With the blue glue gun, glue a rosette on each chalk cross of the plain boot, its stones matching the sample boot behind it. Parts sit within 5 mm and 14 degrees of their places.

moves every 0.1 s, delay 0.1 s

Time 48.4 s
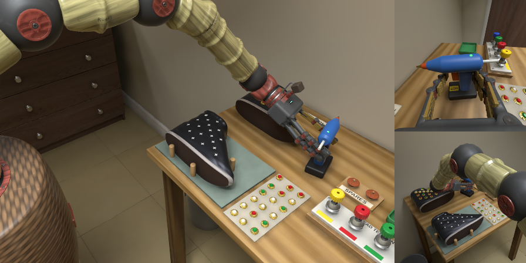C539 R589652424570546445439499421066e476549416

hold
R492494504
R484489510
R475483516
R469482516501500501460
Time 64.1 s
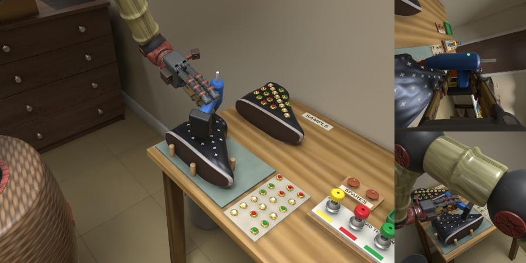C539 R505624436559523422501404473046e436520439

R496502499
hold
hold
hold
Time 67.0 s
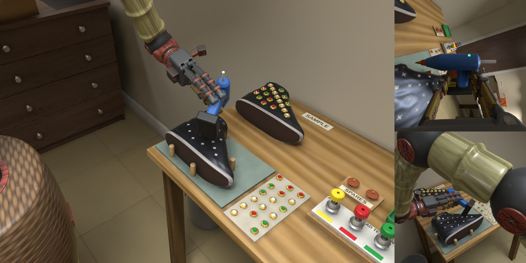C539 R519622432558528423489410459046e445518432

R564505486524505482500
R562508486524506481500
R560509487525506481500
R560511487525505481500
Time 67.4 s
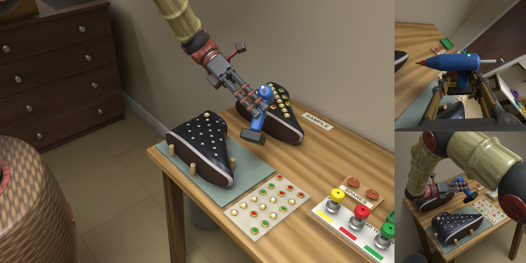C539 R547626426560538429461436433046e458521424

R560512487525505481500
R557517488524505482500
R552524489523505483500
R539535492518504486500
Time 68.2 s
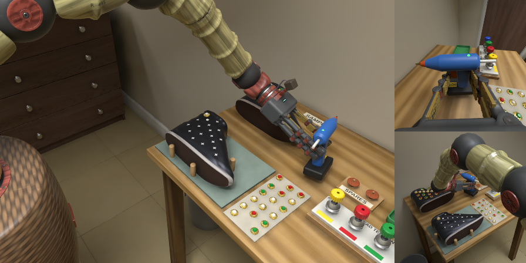C539 R583650419569545443437499422046e474543415

hold
hold
Re505507504
hold
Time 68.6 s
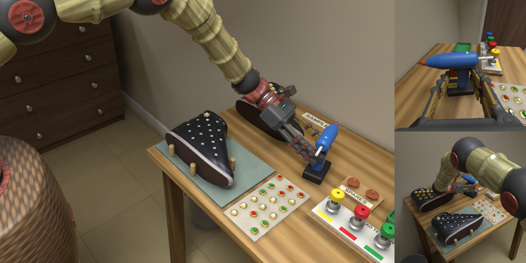C539 R583651419569546444437500422060e475543415

hold
hold
hold
hold
R493494504
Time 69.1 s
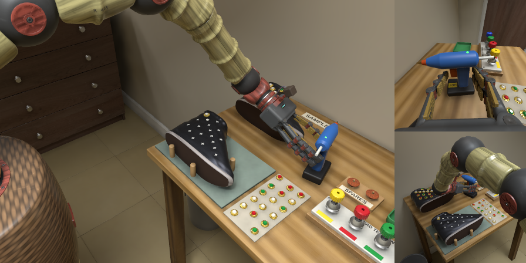C539 R583652419569546444437500422066e475543415

R486489510
R477483516
R471481516501500500460
R471485507504502503460
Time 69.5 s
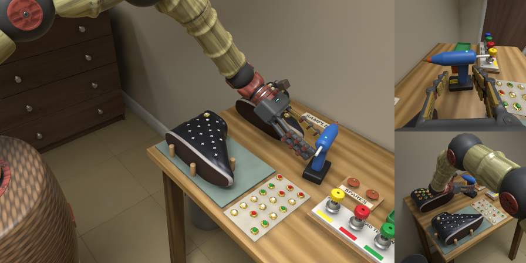C539 R575647424570546444438500422066e469536419

R473490491508504507460
R474497473513506511500
R474501460517507515463
R477502454520509518500
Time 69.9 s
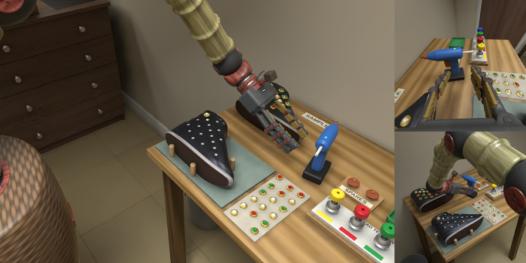C539 R563645419560561448433503426050e466519411

R482502455521510519500
R492502460521510519500
R501503464521510519500
R510507469522510519500
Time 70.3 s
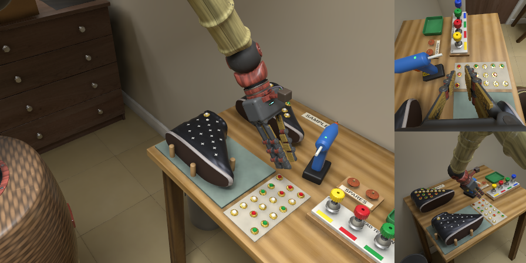C539 R557646401534587465422505437025e471507392

R514514473522509518500
R512524478520508516500
R507531483517507513500
R503528490512505509500
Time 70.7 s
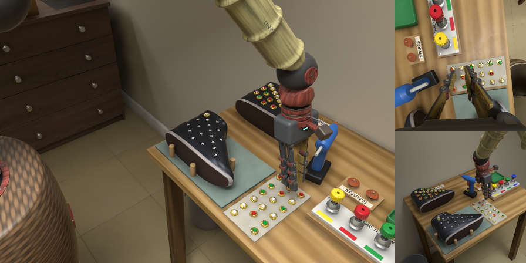C539 R561655391507599491414501450025e483516377

R501519495507503505500
R499509498503501502500
R498503499
R498500499
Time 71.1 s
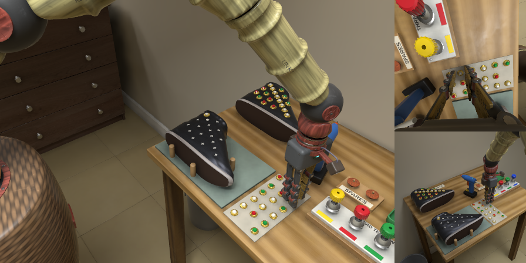C539 R562663389500600500412500453025e486521374

hold
hold
hold
hold
hold
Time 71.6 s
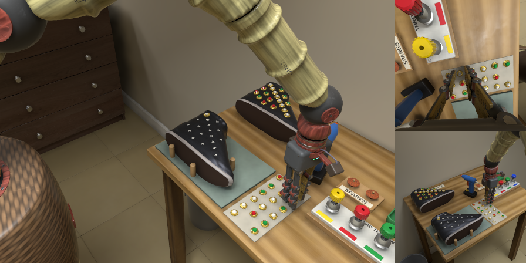C539 R562663389500600500412500453025e486521374

R498498501
R498498502
hold
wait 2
R499502500
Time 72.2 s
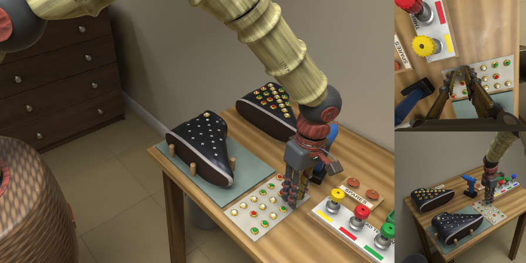C539 R561663389500600500412500453025e486521374

R499506500
R499507500
R500504500501500500490
R499501500
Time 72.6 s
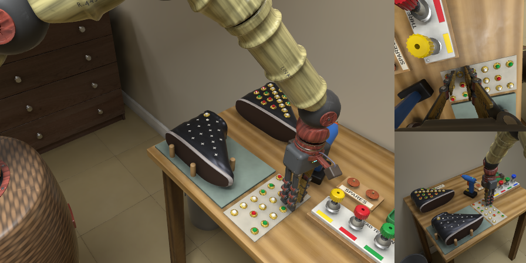C539 R562666389500600500412500453025e487524374

R498500499
hold
R499499500
hold
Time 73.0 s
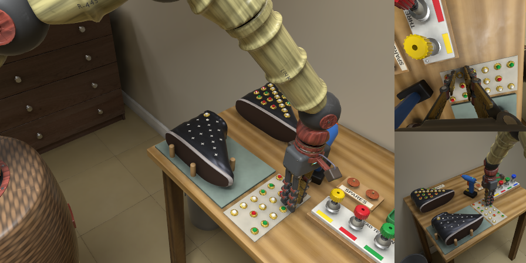C539 R562667389500600501412500453019e487524374

hold
hold
hold
R498490501
R496480503
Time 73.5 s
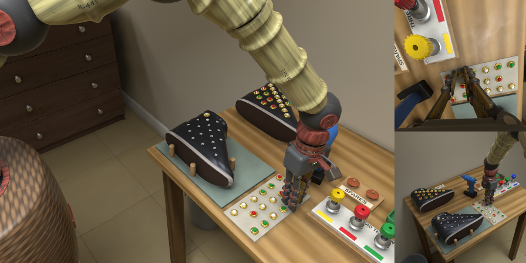C539 R562666389500600501412500453019e487523374

R491467509
R484460516
R477456525
R471457532499499500500
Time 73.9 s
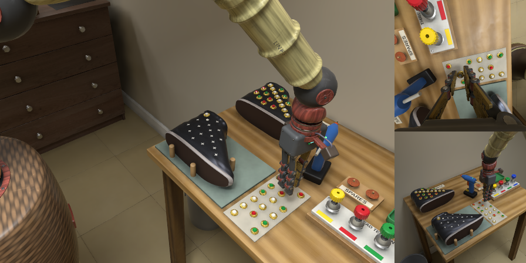C539 R556650396501600501412501453019e479510377

R466463538
R463470541500499501500
R461479544500498501500
R459487545
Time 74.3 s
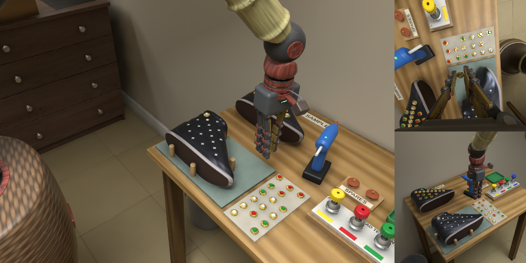C539 R541637414501600499413501451019e467497385

R458494546
R458497546501499501500
R458498546
R459500545501499500500
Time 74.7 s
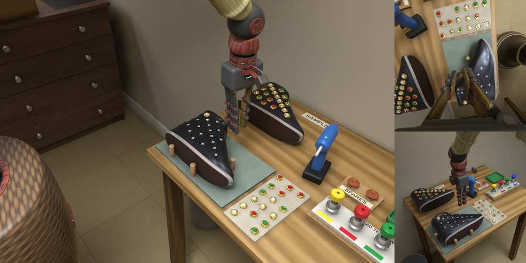C539 R523636434501600499413500450019e457493395

R463503540
R469508532501499501500
R480510521501499501500
R489510511
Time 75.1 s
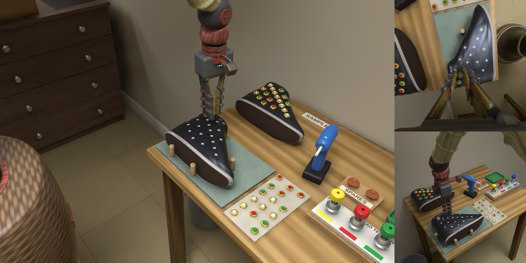C539 R510639449501600499414501449019e451494404

R496507504
R499503500
R500500499
hold
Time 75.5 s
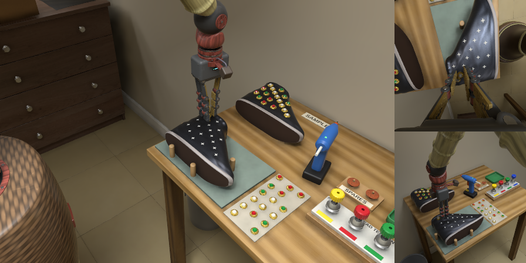C539 R509642450501600500414500449019e452495405

hold
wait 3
R500499497
hold
R500498498
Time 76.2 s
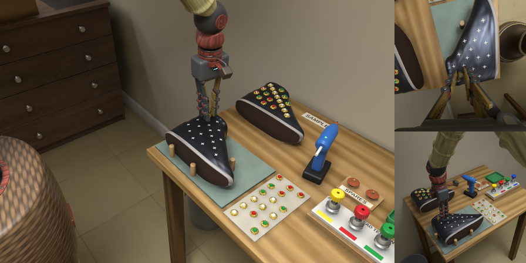C539 R509642450501600500414500449019e452496405

hold
hold
R499502499
R498506500
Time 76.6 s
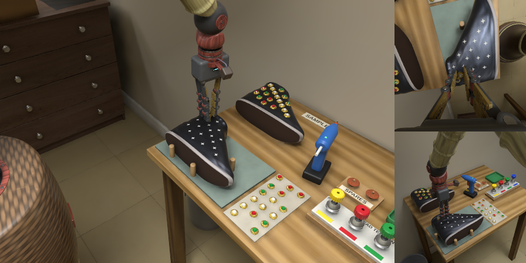C539 R509642450501600500414501449019e452496405

R498507500
R499504499500500500510
R499501498500500500504
R499500498
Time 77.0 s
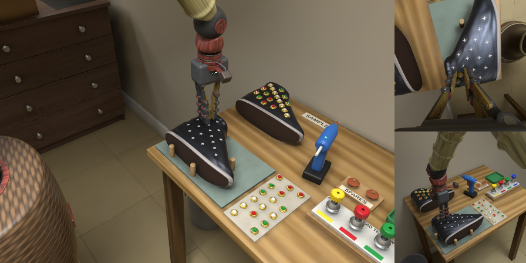C539 R509645451501600500414500449019e453497406

hold
hold
hold
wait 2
R500489499
